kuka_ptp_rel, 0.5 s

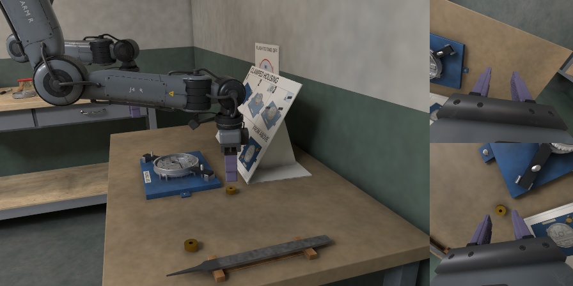R joints 6 0 -3 80 -2 -85 16, 465 -220 60, 0 0 -100, 17 98 0, 44. L joints -35 12 -16 129 5 -91 28, 214 188 141, 0 0 -100, -23 97 0, 44. Torso joints 678. Base. Camera 300 -1014 431, 15 93 -34, 98 -17 -5

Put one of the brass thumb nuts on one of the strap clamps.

R: PTP_REL {A1 0.84, A2 0.11, A3 -0.18, A4 -5.53, A5 0.16, A6 4.71, A7 -0.01}
